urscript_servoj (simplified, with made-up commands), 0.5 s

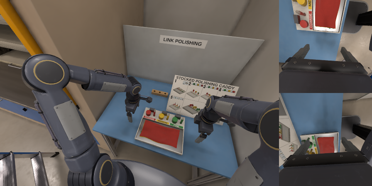R joints -47 31 -49 112 5 47 89, 409 -183 201, 0 0 -100, -100 0 0, 110. L joints 14 25 28 113 -38 56 -53, 407 183 201, 1 0 -100, -100 0 -1, 110. Torso joints 591. Base. Camera 48 26 785, 65 22 -73, 32 -95 0
right: servoj([-0.8196, 0.5470, -0.8610, 1.9593, 0.0805, 0.8190, 1.5464])
right: rq_move(0)
left: servoj([0.2511, 0.4320, 0.4917, 1.9737, -0.6712, 0.9695, -0.9238])
left: rq_move(1)
set_torso([0.591])
set_base([0.000, 0.000, 0.0000])

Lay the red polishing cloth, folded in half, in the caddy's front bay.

right: servoj([-0.8296, 0.5421, -0.8712, 1.9644, 0.0697, 0.8187, 1.5525])
left: servoj([0.2551, 0.4234, 0.4938, 1.9752, -0.6655, 0.9758, -0.9306])
